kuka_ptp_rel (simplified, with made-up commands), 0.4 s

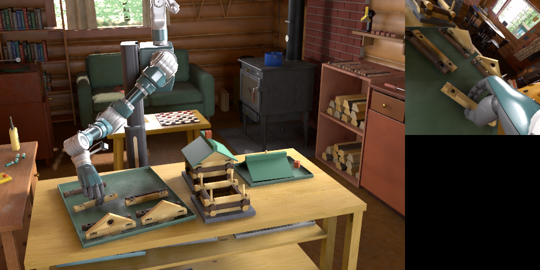R joints -48 12 105 70 71 -69 -50, -232 -650 29, 0 -1 -100, 49 -87 1, 20, tips 15 28 124, 23 63 125, 6 63 125, -10 40 66, -21 39 59. Torso joints 731. Base. Camera 9 -2161 810, 10 94 -34, 99 -11 -2

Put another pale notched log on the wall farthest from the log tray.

PTP_REL {A1 -2.72, A2 0.61, A3 0.78, A4 4.56, A5 1.13, A6 -3.59, A7 4.04}
GRIP(2.5)
SET_thumb({thumb_x 0.1, thumb_y 8.2, thumb_z -3.1})
SET_index({index_x -0.5, index_y -5.3, index_z -1.1})
SET_middle({middle_x -1.1, middle_y -5.9, middle_z -2.1})
SET_ring({ring_x 0.0, ring_y -0.1, ring_z -3.5})
SET_little({little_x 1.3, little_y -0.1, little_z -4.5})
